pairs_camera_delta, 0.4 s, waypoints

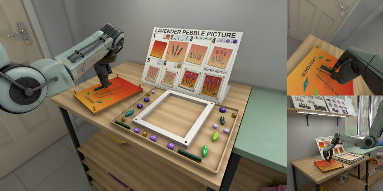R -184 -57 781, 6 85 52, -57 -40 72, 0, tips 19 45 148, 22 68 149, 8 54 78, -14 51 69. Base. Camera 416, -6 -85 -52

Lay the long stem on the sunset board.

position x=-3 y=+3 z=+2 rotation rx=-0.2 ry=-2.0 rz=-1.2 thumb thumb_x=+0 thumb_y=+5 thumb_z=-2 index index_x=+1 index_y=-5 index_z=-2 middle middle_x=+0 middle_y=+0 middle_z=+0 ring ring_x=+0 ring_y=+0 ring_z=+0 | base forward=+0 left=+0 turn_left=+0.0
